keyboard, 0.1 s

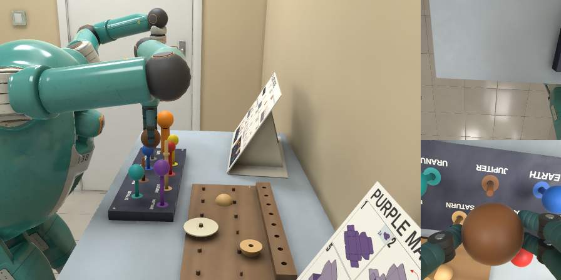R -157 358 1074, 1 100 -1, -16 1 99, 46, tips 0 -31 145, 12 31 147, -12 32 146. L -186 292 1503, 0 100 0, -1 0 -100, 126, tips 0 75 145, 12 -74 147, -12 -74 147. Base. Camera 508, 1 32 95, 100 -3 0

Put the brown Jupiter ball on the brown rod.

R> f3 x15
